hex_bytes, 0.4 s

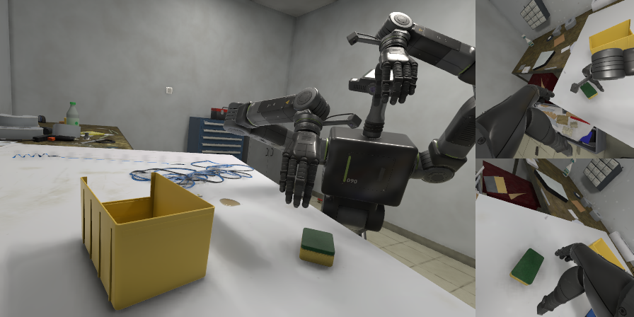R 165 157 551, 0 100 1, -29 1 -96, 96, tips 15 -12 123, 21 106 124, 4 106 125, -13 107 122, -28 104 102. L 353 -72 657, 0 100 0, 29 0 96, 96, tips 15 12 123, 21 -106 124, 4 -106 125, -13 -107 122, -28 -104 102. Camera 278, 2 17 99, 99 -11 0

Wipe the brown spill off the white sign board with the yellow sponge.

8FE8AF8B28008008000008008008008008008008008008008008008008008008007FF7FC802800800800000800800800800800800800800800800800800800800800
